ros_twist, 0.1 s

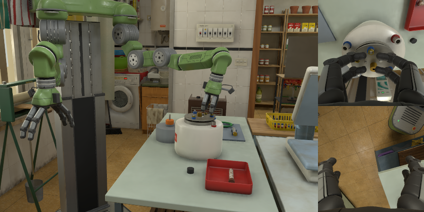R 511 -379 207, 0 -1 -100, -38 92 -1, 126, tips 19 -86 139, 18 86 140, -18 86 139, -18 -86 139. L 613 301 196, -16 -10 -98, 53 -85 1, 19, tips 18 18 130, 18 -17 130, -18 -18 130, -18 17 130. Base. Camera 1479 -674 503, -76 61 -21, 62 78 1

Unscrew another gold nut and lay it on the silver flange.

right_twist: {linear: {x: 0.000, y: 0.000, z: 0.000}, angular: {x: 0.00, y: 0.00, z: 0.00}}
right_gripper: {position: 0.126}
right_thumb: {thumb_x: 0.000, thumb_y: 0.000, thumb_z: 0.000}
right_index: {index_x: 0.000, index_y: 0.000, index_z: 0.000}
right_middle: {middle_x: 0.000, middle_y: 0.000, middle_z: 0.000}
right_ring: {ring_x: 0.000, ring_y: 0.000, ring_z: 0.000}
left_twist: {linear: {x: 0.002, y: -0.002, z: -0.028}, angular: {x: 0.00, y: 0.01, z: 0.04}}
left_gripper: {position: 0.020}
left_thumb: {thumb_x: 0.000, thumb_y: 0.000, thumb_z: 0.000}
left_index: {index_x: 0.000, index_y: 0.000, index_z: 0.000}
left_middle: {middle_x: 0.000, middle_y: 0.000, middle_z: 0.000}
left_ring: {ring_x: 0.000, ring_y: 0.000, ring_z: 0.000}
cmd_vel: {linear: {x: 0.000, y: 0.000}, angular: {z: 0.00}}
